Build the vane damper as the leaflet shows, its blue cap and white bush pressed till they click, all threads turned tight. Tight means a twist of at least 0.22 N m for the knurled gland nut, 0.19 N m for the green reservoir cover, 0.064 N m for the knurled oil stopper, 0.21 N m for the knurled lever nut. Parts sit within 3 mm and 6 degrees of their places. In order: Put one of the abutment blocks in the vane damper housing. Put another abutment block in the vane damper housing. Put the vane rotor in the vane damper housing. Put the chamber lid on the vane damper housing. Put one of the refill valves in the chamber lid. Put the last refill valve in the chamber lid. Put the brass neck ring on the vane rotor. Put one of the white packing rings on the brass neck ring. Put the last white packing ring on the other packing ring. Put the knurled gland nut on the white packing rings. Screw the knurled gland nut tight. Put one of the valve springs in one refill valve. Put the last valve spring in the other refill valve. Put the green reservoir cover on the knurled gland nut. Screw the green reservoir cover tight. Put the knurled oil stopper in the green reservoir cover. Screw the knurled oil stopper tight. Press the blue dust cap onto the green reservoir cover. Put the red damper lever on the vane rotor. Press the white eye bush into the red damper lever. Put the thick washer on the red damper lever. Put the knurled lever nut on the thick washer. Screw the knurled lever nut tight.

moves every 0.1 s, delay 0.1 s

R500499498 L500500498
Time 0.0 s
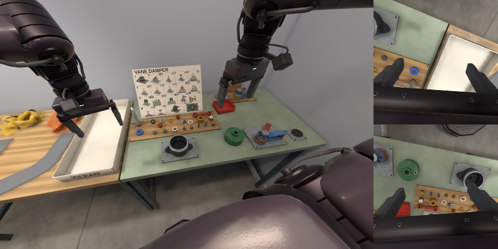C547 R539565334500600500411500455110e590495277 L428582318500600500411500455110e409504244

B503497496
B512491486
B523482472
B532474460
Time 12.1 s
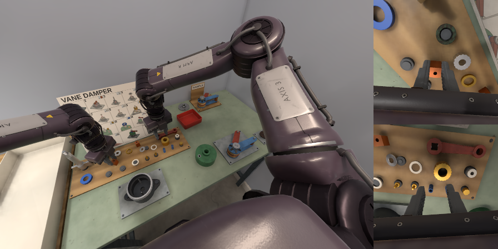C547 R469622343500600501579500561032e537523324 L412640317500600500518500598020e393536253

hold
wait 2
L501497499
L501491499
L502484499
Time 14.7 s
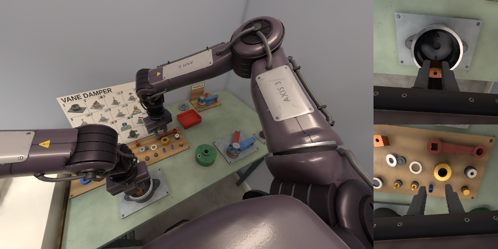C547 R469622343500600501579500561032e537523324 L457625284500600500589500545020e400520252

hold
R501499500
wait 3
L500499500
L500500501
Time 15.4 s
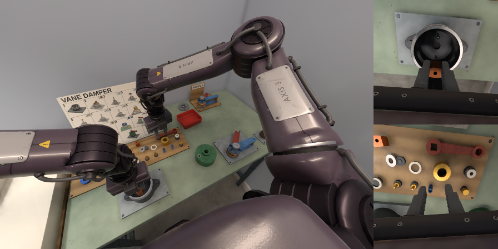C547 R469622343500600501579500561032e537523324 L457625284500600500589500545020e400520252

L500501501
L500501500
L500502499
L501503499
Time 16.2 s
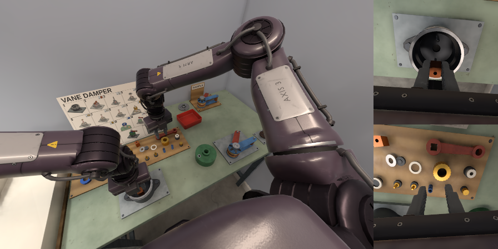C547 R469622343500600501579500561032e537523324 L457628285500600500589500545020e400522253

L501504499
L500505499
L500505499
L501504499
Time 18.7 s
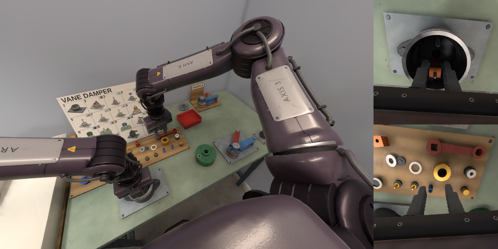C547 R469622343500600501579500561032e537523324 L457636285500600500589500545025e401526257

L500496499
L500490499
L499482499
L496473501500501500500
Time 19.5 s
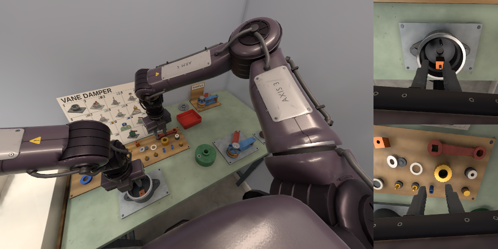C547 R467622344499600501579500561032e534524324 L451623287500600500594500535028e397519248

R455507498 L453487516500528500500
R451508498500500500500 L453486516500528500500
R453509498 L454486516500528500500e491502486
R460511499 L454486516500529501500e491505490
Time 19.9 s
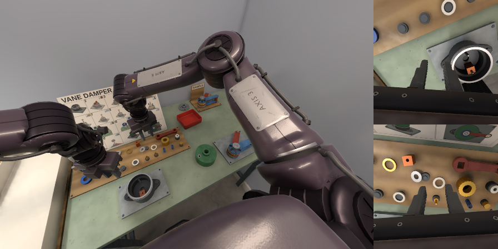C547 R449626343500600500579500561032e517530320 L431617294501600500600499494028e393515237

R471513499 L455487516500529501500e492507494
R485514499e479524491 L455487517501528500500e496504498
R496512500 L455487517500528500500e502499502
R502507500 L455487518500529501500e504499506
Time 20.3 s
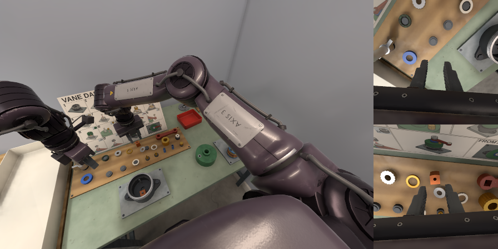C547 R435631343500600500579500561032e503539313 L410612301501600500588499453028e390518233

L456489517501529501500e503503510
L456493516501528501500e504504514
L460496513500524501500e504507517
L472498510500517501500e503508515
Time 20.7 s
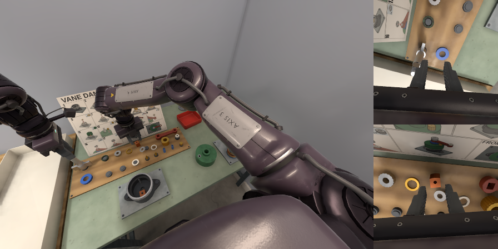C547 R435633343500600500579500561032e502540313 L389607308501600500561500420028e391518235

L485499506500510500500
L495499502500505501500
hold
hold
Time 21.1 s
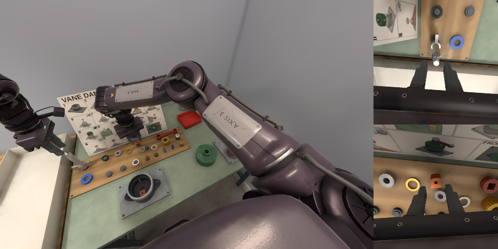C547 R435633342500600500579500561032e503540313 L380607311500600500545499411028e392519238

hold
hold
hold
L502499499
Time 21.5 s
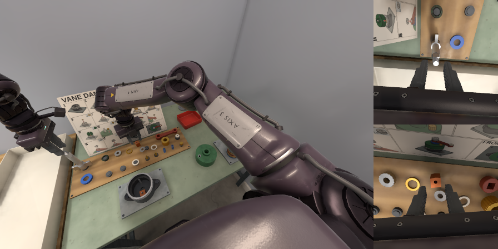C547 R435633343500600500579500561032e503540313 L380607312500600500545500411028e392519238

R503499499
hold
hold
hold
R502503499
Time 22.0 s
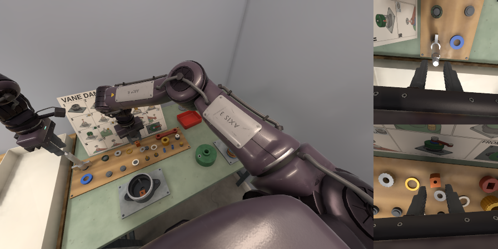C547 R435633343500600500579500561032e503540313 L380607311500600500545500411028e392519238

R502506498
R502510498
R502513499
R502512499
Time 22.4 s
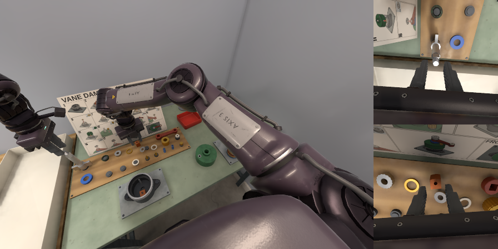C547 R435636342500600500579500561032e502542314 L380607311500600500545500411028e392519238

R502507499499500500500
R502503499 L502499499
R502501498500500500500
hold
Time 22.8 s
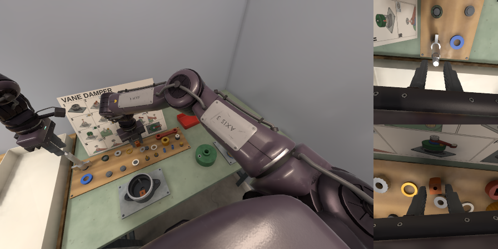C547 R435640342500600499579501561032e502545313 L380607311500600500545500411028e392519238

R502499499500500500467
hold
hold
hold
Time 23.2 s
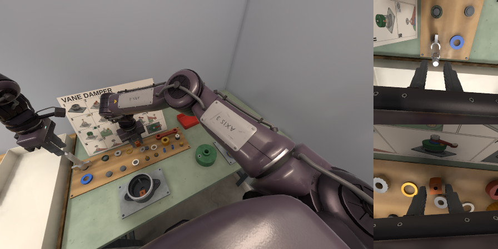C547 R435640342500600499579500561032e501545313 L380607311500600500545500411028e392519238

hold
hold
hold
hold
R503497499
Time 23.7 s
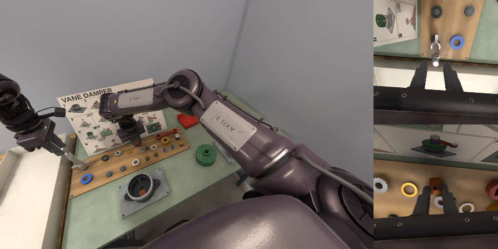C547 R435640342500600499579500561019e501545313 L380607311500600500545500411028e392519238

R503492499
R502485498
R504478493
R506473487500501500500
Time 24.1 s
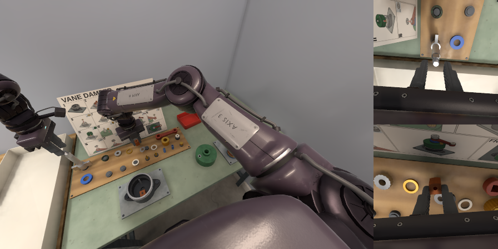C547 R435636342500600499579500561019e502543313 L381607311500600500545500411028e392519238

R511477476500503500500
R515484464500504500500
R517488457500504500500
R517488455500505500500
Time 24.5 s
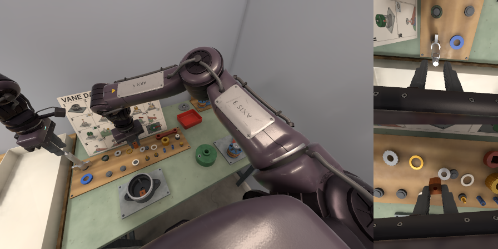C547 R440627330500600500582500558019e510534317 L381607311500600500545500411028e392519238

R517489454499505500500
R517489454499505500500e509488500
R517491453500505499500e505486497
R517493454500504499500e503493499
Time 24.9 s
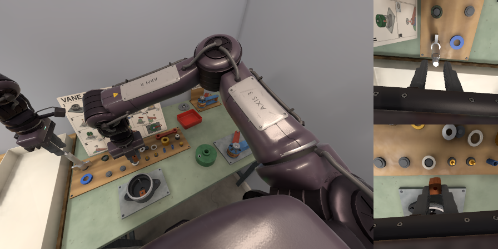C547 R447622310500600500586500551019e517530319 L380607311500600500545500411028e392519238

R516498460499504500500e502501501
R513504468499504500500
R508509480
R504511490
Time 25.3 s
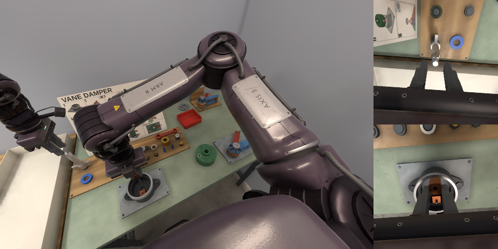C547 R453623294500600500589500546019e518528320 L380607312500600500545500411028e392519239

R502507496
hold
hold
hold
hold
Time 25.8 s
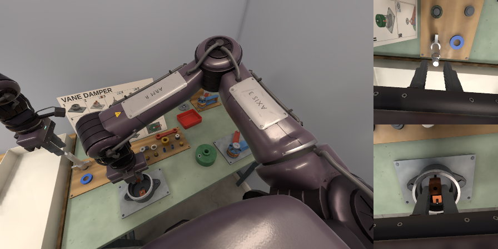C547 R453625292500600499589500546019e517530320 L380607312500600500545500411028e392519239

R501500500
R501501500
R501503499
R502504499
R502504499
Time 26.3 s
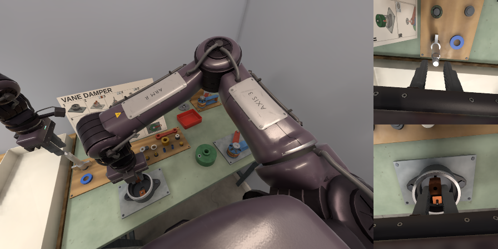C547 R453626292500600500589500546019e517531320 L380607312500600500545500411028e392519239

R502504499
R501504500
R501504500
R501504499
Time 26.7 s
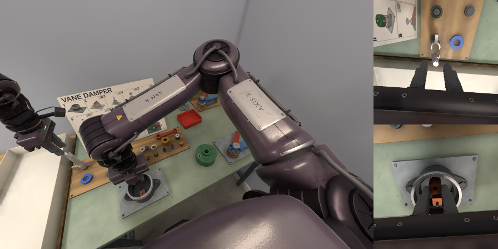C547 R453629292500600499589500546019e517532320 L380607312500600500545500411028e392519239

R502504499
R502504499
R501504500
R501505500
